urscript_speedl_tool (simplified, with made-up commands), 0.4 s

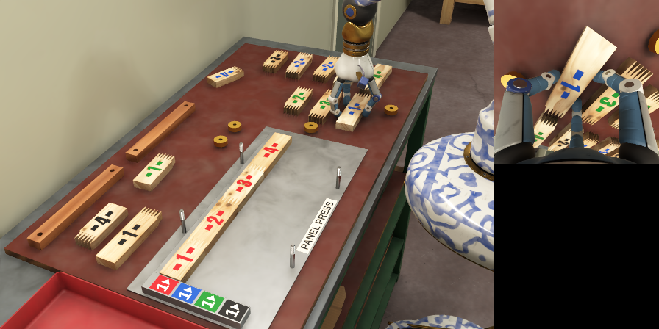R 228 691 1194, 0 100 0, -89 0 45, 55, tips 0 -36 147, 30 18 147, -31 18 147. Base. Camera 722, -2 58 81, 100 3 0

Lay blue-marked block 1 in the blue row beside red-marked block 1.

speedl(in_tool([0.000, 0.001, -0.082, 0.00, 0.00, 0.00]), a=5)
rq_move(186)
set_thumb([0.000, 0.004, -0.001])
set_index([0.002, -0.002, -0.001])
set_middle([0.003, -0.001, -0.001])
set_base([0.000, 0.000, 0.000])
